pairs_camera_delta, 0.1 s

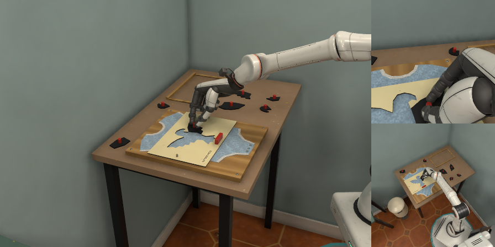R 36 -9 1440, -39 90 18, -57 -39 72, 0, tips 21 51 177, 23 80 179, 9 63 96, -14 59 85, -30 57 77. Base. Camera 745, -3 -87 -49

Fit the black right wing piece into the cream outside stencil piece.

position x=-1 y=+1 z=+1 rotation rx=+0.0 ry=+0.0 rz=+0.1 thumb thumb_x=+0 thumb_y=+4 thumb_z=-1 index index_x=+0 index_y=-5 index_z=-1 middle middle_x=+0 middle_y=+0 middle_z=+0 ring ring_x=+0 ring_y=+0 ring_z=+0 little little_x=+1 little_y=+0 little_z=+0 | base forward=+0 left=+0 turn_left=+0.0
